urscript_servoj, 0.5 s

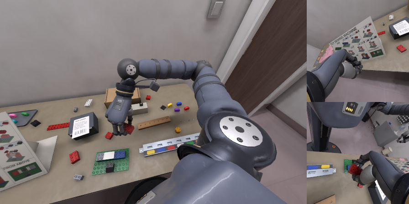R joints 84 55 -74 125 119 -75 -46, 339 -117 185, 0 -1 -100, -43 90 -1, 26, tips 15 25 124, 24 67 125, 6 67 125, -10 42 56, -22 42 51. L joints 136 93 -106 133 84 -85 40, 397 359 266, 0 0 -100, -100 0 0, 0, tips 15 -41 124, 23 -50 125, 6 -49 125, -10 -41 60, -22 -40 55. Torso joints 577. Base. Head -42 46. Camera 110 -54 550, 52 -47 -72, -67 -74 0
servoj([1.4575, 0.9522, -1.2858, 2.1840, 2.0818, -1.3129, -0.8022]) # right
rq_move(185) # right
set_thumb([0.015, 0.025, 0.124]) # right
set_index([0.024, 0.067, 0.125]) # right
set_middle([0.006, 0.067, 0.125]) # right
set_ring([-0.010, 0.042, 0.056]) # right
set_little([-0.022, 0.042, 0.051]) # right
servoj([2.3699, 1.6277, -1.8529, 2.3134, 1.4747, -1.4806, 0.6916]) # left
rq_move(255) # left
set_thumb([0.015, -0.041, 0.124]) # left
set_index([0.023, -0.050, 0.125]) # left
set_middle([0.006, -0.049, 0.125]) # left
set_ring([-0.010, -0.041, 0.060]) # left
set_little([-0.022, -0.040, 0.055]) # left
set_torso([0.577])
set_base([0.000, 0.000, 0.0000])
set_head([-0.7340, 0.8000])

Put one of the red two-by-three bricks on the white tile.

servoj([1.3318, 0.6410, -1.3799, 2.0330, 1.9719, -1.3560, -1.0452]) # right
rq_move(225) # right
set_thumb([0.016, 0.045, 0.119]) # right
set_index([0.023, 0.056, 0.122]) # right
set_middle([0.005, 0.057, 0.122]) # right
set_ring([-0.010, 0.043, 0.056]) # right
servoj([2.3698, 1.6278, -1.8533, 2.3140, 1.4751, -1.4805, 0.6924]) # left
set_thumb([0.015, -0.043, 0.123]) # left
set_index([0.023, -0.049, 0.125]) # left
set_middle([0.006, -0.048, 0.124]) # left
set_ring([-0.010, -0.041, 0.059]) # left
set_little([-0.021, -0.040, 0.054]) # left
set_base([0.000, 0.000, -0.0002])
